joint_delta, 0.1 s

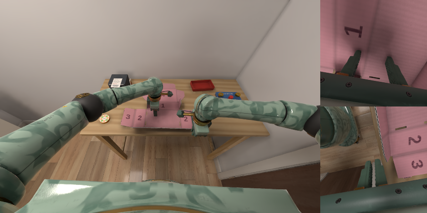R joints 71 42 -93 119 95 -100 19, 359 -155 897, 0 -1 -100, 100 2 0, 8. L joints 67 6 -84 56 93 -92 -11, 526 45 835, 0 0 -100, -100 -1 0, 54. Torso joints 381. Base. Head 2 53. Camera 124 3 1409, 60 2 -80, 4 -100 0

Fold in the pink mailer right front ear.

R470488497469460524478501 L493497498491491513493500 B500500500
